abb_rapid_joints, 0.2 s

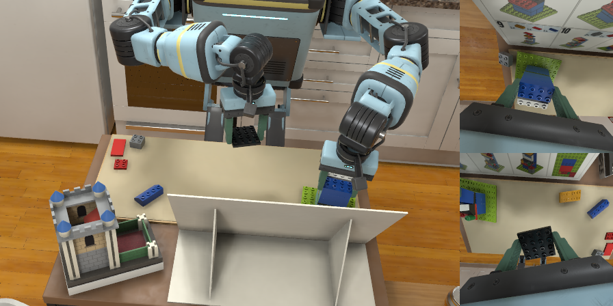R joints 121 9 -79 76 91 -102 51, 534 -9 174, 0 1 -100, 28 -96 0, 63. L joints 128 21 -107 53 113 -94 22, 620 202 119, -18 -4 -98, -14 -99 6, 63. Torso joints 402. Base. Camera 1503 -27 956, -76 -1 -65, -6 100 5
T_ROB_R: MoveAbsJ [121.3,8.7,-79.1,76.1,91.5,-102.2,51.5], vmax, fine, tool0;
T_ROB_R: g_MoveTo 62.7;
T_ROB_L: MoveAbsJ [127.8,20.8,-107.0,53.2,113.3,-93.8,21.8], vmax, fine, tool0;
T_ROB_L: g_MoveTo 62.6;
Set_torso [402.5];
Set_base [0.0,0.0,0.0];

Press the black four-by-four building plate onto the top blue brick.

T_ROB_R: MoveAbsJ [120.7,5.1,-79.9,70.5,90.1,-101.4,51.2], vmax, fine, tool0;
T_ROB_R: g_MoveTo 53.1;
T_ROB_L: MoveAbsJ [123.6,20.6,-109.3,48.6,109.2,-92.4,16.1], vmax, fine, tool0;
T_ROB_L: g_MoveTo 44.4;
Set_torso [401.1];
Set_base [-0.1,-0.2,0.0];
